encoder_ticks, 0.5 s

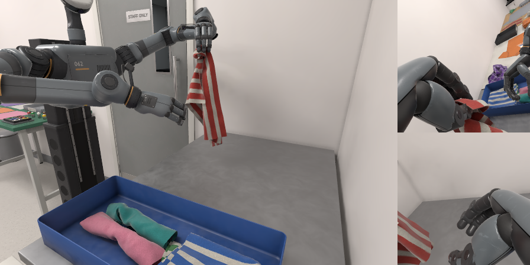R joints 49 77 -60 125 51 -22 99, 574 -57 1088, -1 82 -58, 100 1 0, 34, tips 17 21 124, 26 72 124, 6 72 125, -15 73 121. L joints 115 91 -107 99 -19 43 123, 566 140 1288, 20 -35 -91, -45 79 -41, 0, tips 18 -43 121, 25 -59 124, 6 -58 124, -13 -53 121. Torso joints 689. Base. Camera 975 -640 1260, -45 83 -32, 88 47 0
2611,2919,1366,3471,2625,1802,3177,34,17,21,124,26,72,124,6,72,125,-15,73,121,3357,3080,827,3177,1829,2534,3448,0,18,-43,121,25,-59,124,6,-58,124,-13,-53,121,689,0,0,2048

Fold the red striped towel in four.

2611,2919,1367,3471,2625,1802,3177,34,17,22,123,26,71,124,6,73,124,-15,73,121,3357,3080,827,3177,1828,2534,3449,0,19,-57,115,24,-46,119,6,-52,121,-13,-53,121,689,0,0,2048
